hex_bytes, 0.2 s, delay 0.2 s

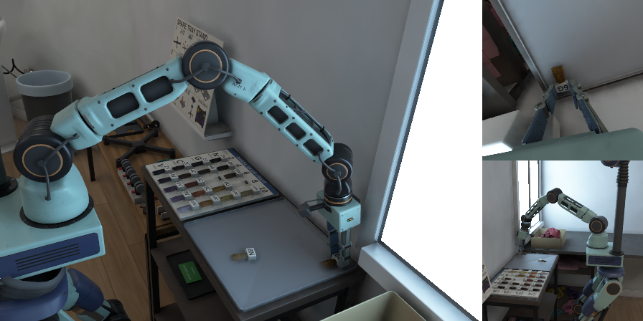R 285 725 851, 19 98 8, -41 0 91, 31. Base. Camera 760, 3 48 88, 100 -5 0

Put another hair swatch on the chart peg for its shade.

8569807787F77F97E7FF4800800800
